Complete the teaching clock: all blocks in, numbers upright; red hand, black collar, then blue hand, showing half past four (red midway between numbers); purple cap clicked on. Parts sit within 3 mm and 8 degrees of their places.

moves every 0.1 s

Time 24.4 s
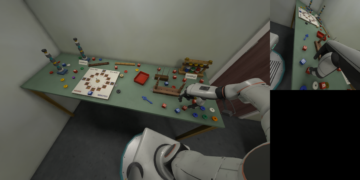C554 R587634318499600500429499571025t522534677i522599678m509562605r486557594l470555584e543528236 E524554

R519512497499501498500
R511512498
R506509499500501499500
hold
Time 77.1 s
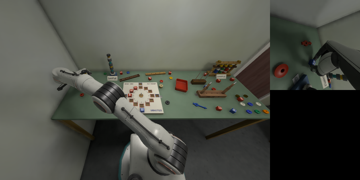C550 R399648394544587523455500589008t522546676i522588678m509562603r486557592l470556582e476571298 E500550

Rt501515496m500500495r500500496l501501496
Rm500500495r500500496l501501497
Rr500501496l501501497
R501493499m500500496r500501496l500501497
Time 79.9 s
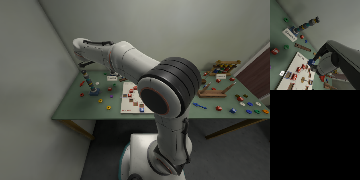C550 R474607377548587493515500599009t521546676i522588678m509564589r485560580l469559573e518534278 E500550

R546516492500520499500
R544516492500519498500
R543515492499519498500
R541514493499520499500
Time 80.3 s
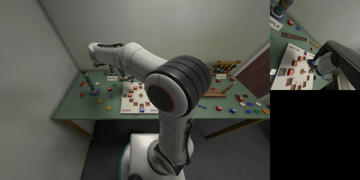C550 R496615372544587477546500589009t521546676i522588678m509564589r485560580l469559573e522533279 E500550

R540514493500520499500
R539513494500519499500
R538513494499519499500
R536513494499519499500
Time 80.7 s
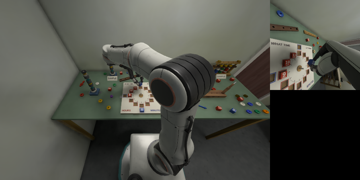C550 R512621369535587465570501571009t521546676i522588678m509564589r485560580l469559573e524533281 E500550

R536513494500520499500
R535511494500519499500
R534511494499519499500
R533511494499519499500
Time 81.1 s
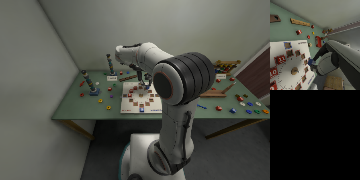C550 R526626366523587456588501548009t521546676i522588678m509564589r485560580l469559573e526534285 E500550

R533511495500519499500
R532511495500519499500
R530511494499518499500
R528510494499517499500
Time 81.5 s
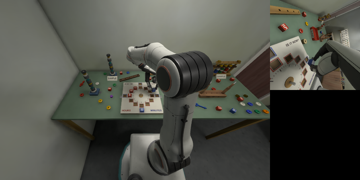C550 R539631363510587451598501522009t521546676i522588678m509564589r485560580l469559573e529536290 E500550

R525510495500515499500
R522511496500513499500
R516514496500510500500
R512517497500507500500
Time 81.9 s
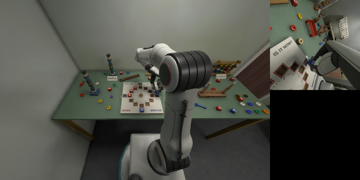C550 R546637362501587450600501503009t521546676i522588678m509564589r485560580l469559573e532537295 E500550

R507517498500504499500
R503513499
R501506499
hold
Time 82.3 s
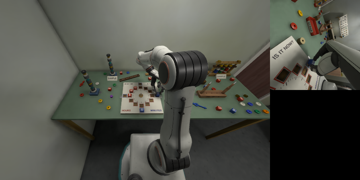C550 R548642361500586450600500501009t521546676i522588678m509564589r485560580l469559573e532539297 E500550

R500499499
hold
hold
hold
hold
hold
R500500499
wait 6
R500500498
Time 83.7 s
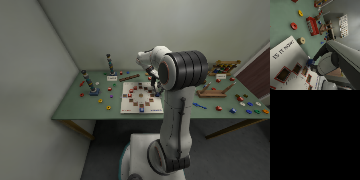C550 R547642361501587450600500501009t521546676i522588678m509564589r485560580l469559573e532539297 E500550

R500501497
R500502497
R500503498
R500504499t503514496r500501499
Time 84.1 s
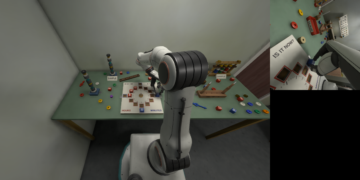C550 R547643361501587450600500501009t521546676i522588678m509564589r485560580l469559573e532539297 E500550

R501504500
R501505499
R501506499
hold
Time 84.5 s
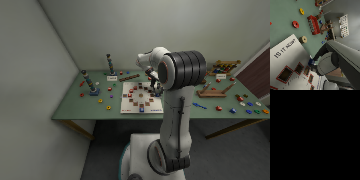C550 R547646361501587450600500501009t522546676i522588678m509564589r486561579l469559572e532539298 E500550

R501501499
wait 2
Rt501507498i501493498
R500500499t501500500i500499500
Rt500499500i500501500
Rt500499500i500502500
Rt500498500i500502500
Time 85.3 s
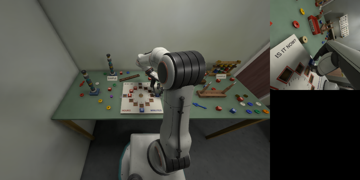C550 R547646361501587450600500501011t522544676i522590678m509564589r486561579l469559572e532539298 E500550

R501499499t500497500i500502500
Rt500490500i500508500m500497504r500498505l501498503
Rm500499505l501496505
Rt500494500m499498511r500498510l501497508
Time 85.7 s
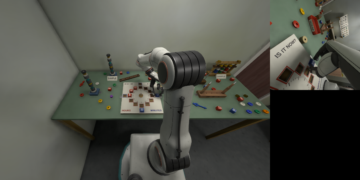C550 R547646361501587450600500501022t521536676i522597678m510562592r486559583l469557575e532539298 E500550

R500498499t500498500i499502500m499499510r500498507l500499505
R501490499m499500509r500500505l501500503
R504480500m500499504r500500503l501500502
R516474502502498501500i500499500m500500503r500500503l501500502
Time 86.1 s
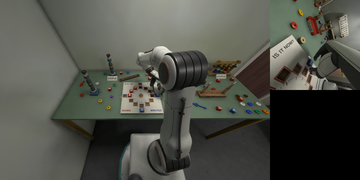C550 R548643361501587450600500501025t521534676i521599678m509561602r486558590l469556581e532538296 E500550

R530473505504497500500m500500503l500500503
R542476507505496500500m500501502r500499502
R547483508506495500500l500500502
R550488508507494500500
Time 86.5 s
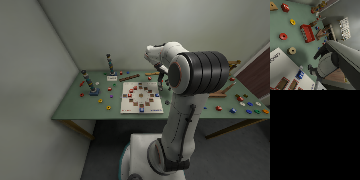C550 R564632364502590456600501507024t521534676i522599678m509561605r486557593l469556584e537535289 E500550

R551491509507494500500
R551493509507494500500
R550494509507494500500
R551493509508494500500
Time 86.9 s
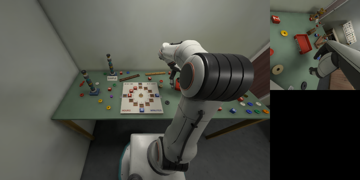C550 R583629368504593464599501515024t521534676i522599678m509561605r486557593l469556584e542533284 E500550

R551493509508494500500
R551494509508494500500
R551494510508494500500
R550494509508494500500
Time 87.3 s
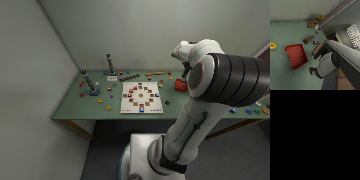C550 R608627374505597475597502524024t521534676i522599678m509561605r486557593l469556584e547533282 E500550

R551494509508494500500
R550495509507495501500
R551496510507495501500
R551501510508494501500
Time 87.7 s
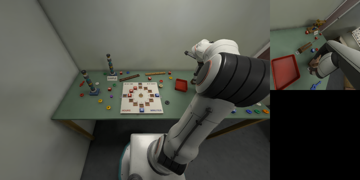C550 R631625379503599484595502532024t521534676i522599678m509561605r486557593l469556584e553534284 E500550

R551505509508494501500
R546512508507495501500
R542516508507496500500
R536518507506497500500
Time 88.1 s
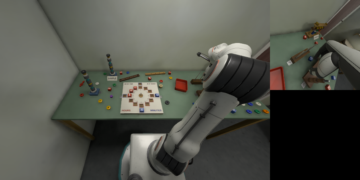C550 R651629383501600493592502540024t521534676i522599678m509561605r486557593l469556584e562538289 E500550

R532517506505497500500
R524517504504497500500
R518516503504498500500
R511513502503499500500
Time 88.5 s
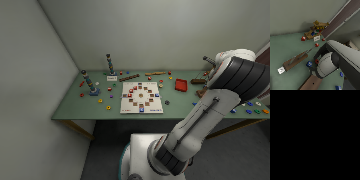C550 R662637386500600498590501544024t521534676i522599678m509561605r486557593l469556584e570542293 E500550

R506511501
R501506501
R500503500
R499499499
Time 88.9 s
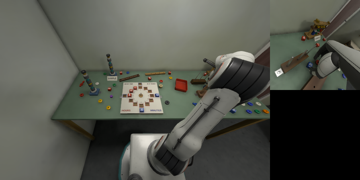C550 R664640386500600499590501544024t521534676i522599678m509561605r486557593l469556584e571543294 E500550

hold
hold
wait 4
R498499500
hold
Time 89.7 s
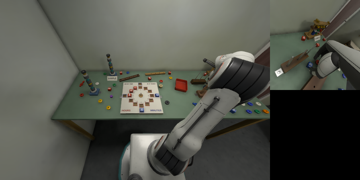C550 R664640386500600500590500544024t521534676i522599678m509561605r486557593l469556584e571543294 E500550

hold
hold
R499508499
R498517498t500504499i500496499m500500499l501500499
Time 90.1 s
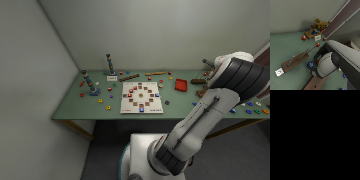C550 R664643386500600500590500544024t521534676i522599678m509561605r486557593l469556584e571543294 E500550

R498520498t500502500i500498500m500500501l501500500
R499515499t500502500i500497500m500501500
R500508499t501506499i501493499m500501497r500501497l500500498
Rt500500501i500499500m500501500r500500501l500500501
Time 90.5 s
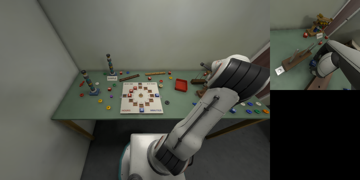C550 R663649386500600500590500544017t522539676i522593677m509562603r486557592l470556583e573545295 E500550

Rt500502500i500498500m500500501r500500501l500500501
Rt500506499i500494499m500500499r500500498l500500498
R499499500t500501500i499499500m500500501r499500500l501500500
Rt500500501r500500501l500500501
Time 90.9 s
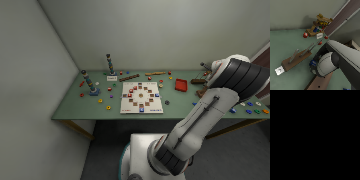C550 R663648386500600500590500544014t522542676i522591677m509562604r486557592l470556583e573545295 E500550

Rt499501501i499499501
Rt500504500l500500501
Rt500506500i500496500
Rt500505500i501495500
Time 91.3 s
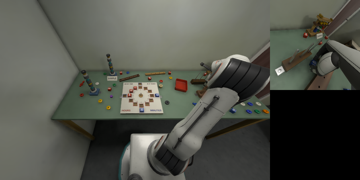C550 R663648386500600500590500544010t522544677i522590678m509562605r486557594l470556585e573545295 E500550

Rt500504500i501495500
Rt500504499i500495499r500500499l501500499
Rt501509497i501490497m500500496r500500496l501500496
Rt501515495i502485495
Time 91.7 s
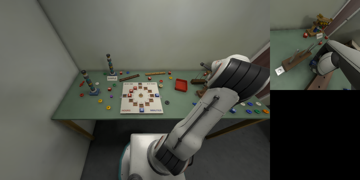C550 R663648386500600500590500544008t522545677i522588678m509562603r486557592l470556583e573545295 E500550

Ri502486495m500500495r500500496l501501496
Rt501516496i502485496m500500495r500500496l501501496
Rr500500496
Rm500500496r500501496l500501497
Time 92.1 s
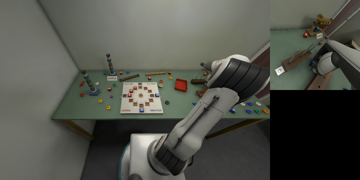C550 R663648386500600500590500544008t521546677i522588678m509562598r486557587l470557578e573545295 E500550

R499497499m500500496r500501496l500501497
R499488499
R497477499m500500496r499501496l500501497
R488465498501498500500m500500496l500501497
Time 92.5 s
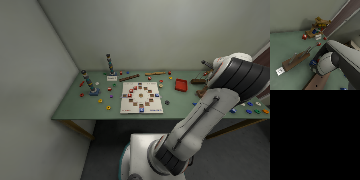C550 R662642386500600500590500545008t521546677i522588678m510563593r486558582l470558575e571543294 E500550

R477459496500496500500
R467458494500494500500m500501497r500502498l500501498
R460464493500493500500
R455472493500492501500
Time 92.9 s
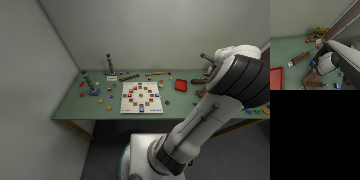C550 R648626384501600501585499553008t521546677i522588678m510564590r486560580l469559572e561536285 E500550

R451479493499491501500r499502499
R448490492499491501500
R446497491499491501500
R446502491499491501500
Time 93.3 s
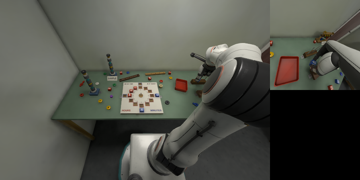C550 R626622381501600500577499563008t521546677i522588678m510564590r485561580l469559572e550531273 E500550

R445502492500490501500
R446502492500490502500
R445502491499490502500
R447502491499491502500
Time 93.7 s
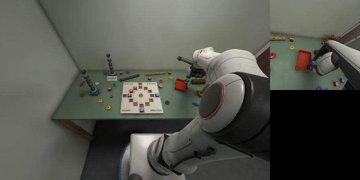C550 R602623377501600500567499574008t521546677i522588678m510564590r485561580l469559572e541529261 E500550

R446503492500491502500
R446503492500491501500
R445503492499490501500
R446502492499490502500
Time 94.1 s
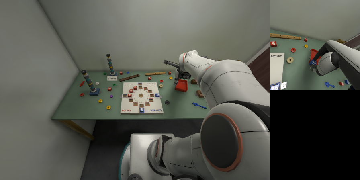C550 R579624374502600500557499582008t521546677i522588678m510564590r485561580l469559572e537529250 E500550

R446502492499490502500
R446502492500490502500
R446503492500491502500
R446503491499491502500
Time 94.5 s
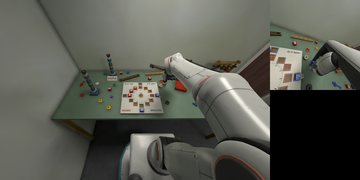C550 R559624371501600501546498589008t521546677i522588678m510564590r485561580l469559572e538531240 E500550

R446503492499490502500
R446502492499490502500
R447503492499491501500
R446502492500491502500
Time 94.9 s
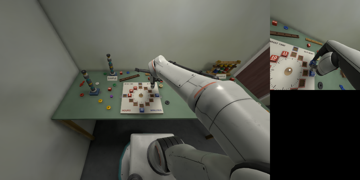C550 R533625367502600501532499595008t521546677i522588678m510564590r485561580l469559572e543532236 E500550

R447503492499490502500
R446504492499490502500
R446505492499490502500
R446507492499490502500
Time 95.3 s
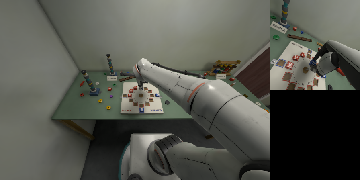C550 R510627364501600500518499598008t521546677i522588678m510564590r485561580l469559572e547531239 E500550

R447510493500490501500
R450511493500491501500
R452511493499492502500
R458511494499493502500
